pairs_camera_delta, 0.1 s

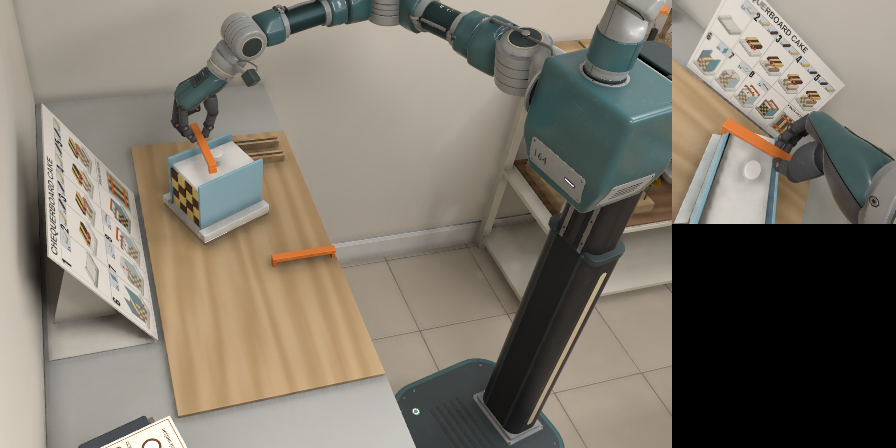R -281 -185 1497, -7 72 69, -92 22 -33, 11, tips 15 34 125, 24 60 126, 6 60 125, -10 42 57, -22 41 51. Base. Camera 1128, 10 -72 -68

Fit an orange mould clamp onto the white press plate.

position x=-14 y=+10 z=-5 rotation rx=+0.7 ry=-7.5 rz=-6.6 grip=-11 thumb thumb_x=+1 thumb_y=+13 thumb_z=-4 index index_x=-2 index_y=-7 index_z=-3 middle middle_x=+0 middle_y=-6 middle_z=-2 ring ring_x=+0 ring_y=+0 ring_z=+0 little little_x=+1 little_y=-1 little_z=+1 | base forward=+0 left=+0 turn_left=+0.0
